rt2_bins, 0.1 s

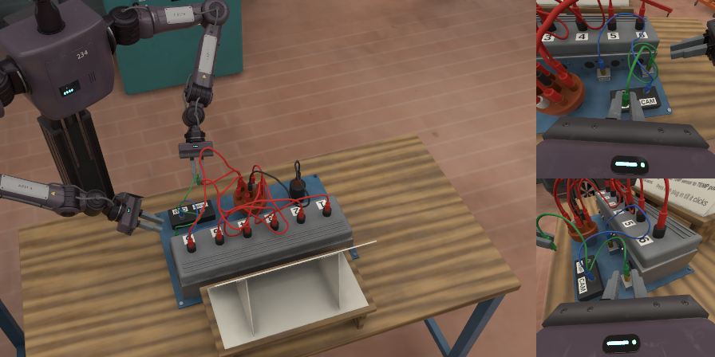R 541 -42 122, 61 62 -50, 71 -70 0, 21. L 489 160 140, 63 -46 -62, -60 -80 0, 12. Base. Camera 1548 -531 1590, -47 45 -76, 68 73 1

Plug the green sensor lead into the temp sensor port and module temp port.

0 127 127 131 128 128 128 207 130 127 121 125 125 129 255 128 128 128
